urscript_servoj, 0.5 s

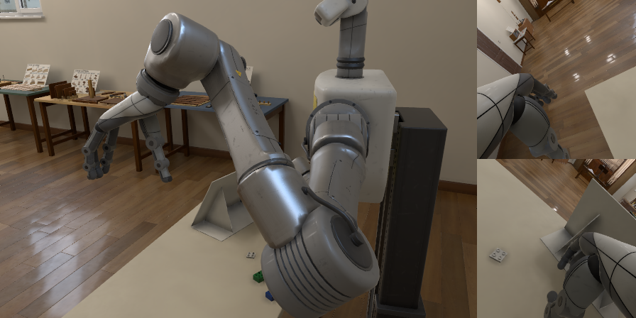R joints -34 55 -23 119 -6 -36 60, 308 -440 135, 0 -1 -100, 100 -9 0, 26, tips 15 22 123, 17 81 124, 6 47 81, -11 43 71. L joints -3 83 48 139 93 -99 44, 402 449 667, 0 0 -100, -100 0 0, 104, tips 9 10 133, 25 -112 135, 6 -113 135, -11 -113 131. Torso joints 905. Base. Camera 75 1019 917, 23 -91 -34, -97 -24 -2
servoj([-0.6018, 0.9652, -0.3953, 2.0701, -0.0975, -0.6294, 1.0516]) # right
rq_move(192) # right
set_thumb([0.015, 0.022, 0.123]) # right
set_index([0.017, 0.081, 0.124]) # right
set_middle([0.006, 0.047, 0.081]) # right
set_ring([-0.011, 0.043, 0.071]) # right
servoj([-0.0517, 1.4463, 0.8359, 2.4331, 1.6180, -1.7232, 0.7687]) # left
rq_move(0) # left
set_thumb([0.009, 0.010, 0.133]) # left
set_index([0.025, -0.112, 0.135]) # left
set_middle([0.006, -0.113, 0.135]) # left
set_ring([-0.011, -0.113, 0.131]) # left
set_torso([0.905])
set_base([0.000, 0.000, 0.0000])

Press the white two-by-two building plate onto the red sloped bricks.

servoj([-0.3792, 0.7489, -0.5883, 1.9661, -0.1952, -0.7762, 1.0085]) # right
rq_move(213) # right
set_thumb([0.014, 0.024, 0.122]) # right
set_index([0.018, 0.071, 0.122]) # right
set_middle([0.006, 0.047, 0.079]) # right
servoj([-0.0523, 1.4447, 0.8361, 2.4338, 1.6173, -1.7232, 0.7684]) # left
set_base([0.000, 0.000, 0.0002])
